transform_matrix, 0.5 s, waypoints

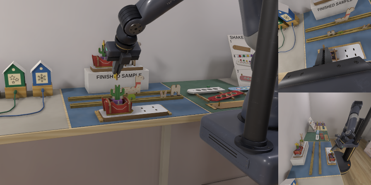R 388 384 172, 61 5 -79, 8 -100 0, 5. Base. Camera -540 629 371, 90 -32 -28, -33 -94 3
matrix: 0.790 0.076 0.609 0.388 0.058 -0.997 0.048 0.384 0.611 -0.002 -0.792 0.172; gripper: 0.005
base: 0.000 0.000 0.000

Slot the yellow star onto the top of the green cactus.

matrix: 0.814 -0.003 0.581 0.372 -0.002 -1.000 -0.002 0.383 0.581 0.000 -0.814 0.166; gripper: 0.000
